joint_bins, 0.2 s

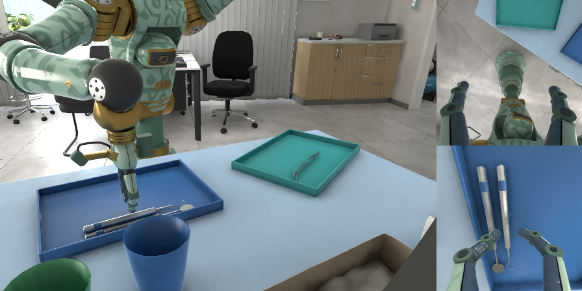R joints 57 64 -54 77 75 -89 -147, 409 -392 933, 0 0 -100, -91 41 0, 19, tips 0 -15 97, 0 15 97. L joints 128 26 -87 94 -57 104 -16, 336 37 1241, 0 0 -100, 0 -100 0, 83, tips 0 50 96, 0 -49 97. Torso joints 425. Camera 755 -636 1185, -55 74 -37, 80 60 1

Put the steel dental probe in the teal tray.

125 125 127 124 126 133 127 59 128 128 128 128 128 128 128 128 128 128 128 128 128 255 128 128 128 128 128 128 128
